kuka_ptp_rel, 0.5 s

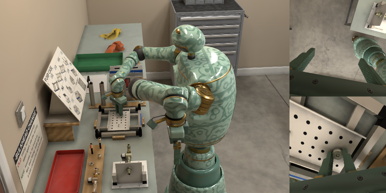R joints 86 42 -96 105 -131 95 -1, 460 -184 45, -1 0 -100, 61 -80 0, 24. L joints 121 11 63 99 13 135 10, 228 579 386, 0 0 -100, 0 -100 0, 110. Torso joints 313. Base. Camera 361 1513 1187, -3 -85 -52, -100 5 -3

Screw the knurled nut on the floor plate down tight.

R: PTP_REL {A1 0.39, A2 0.07, A3 0.06, A4 0.11, A5 0.15, A6 0.32, A7 -0.01}
R: GRIP(37.9)
